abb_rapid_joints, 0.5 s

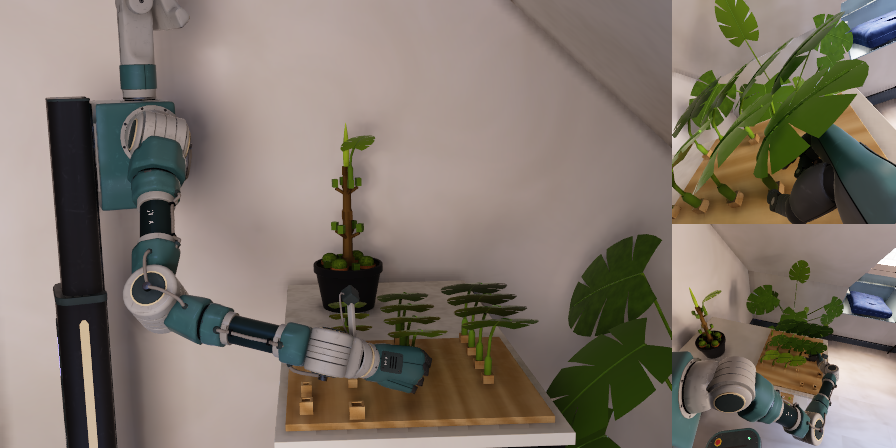R joints -15 38 34 70 109 -54 -10, 430 -504 61, 49 74 -46, 82 -57 -2, 15, tips 15 25 124, 15 69 126, 6 43 74, -10 40 66, -21 39 59. Torso joints 738. Base. Camera -196 -1810 594, 35 92 -19, 93 -35 -2
MoveAbsJ [-15.4,38.3,34.0,70.3,108.6,-54.1,-10.4], vmax, fine, tool0;
g_MoveTo 15.4;
Set_thumb [14.9,25.5,124.2];
Set_index [15.1,68.6,125.6];
Set_middle [5.8,43.1,73.6];
Set_ring [-9.7,40.5,65.8];
Set_little [-21.2,38.9,59.4];
Set_torso [737.8];
Set_base [0.0,0.0,0.0];

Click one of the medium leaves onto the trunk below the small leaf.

MoveAbsJ [-14.4,36.8,31.8,72.1,106.8,-51.6,-9.3], vmax, fine, tool0;
g_MoveTo 15.5;
Set_thumb [15.1,25.8,124.3];
Set_index [15.5,68.0,125.6];
Set_middle [5.7,43.2,73.8];
Set_little [-20.9,38.9,59.5];
Set_base [0.0,0.1,0.0];
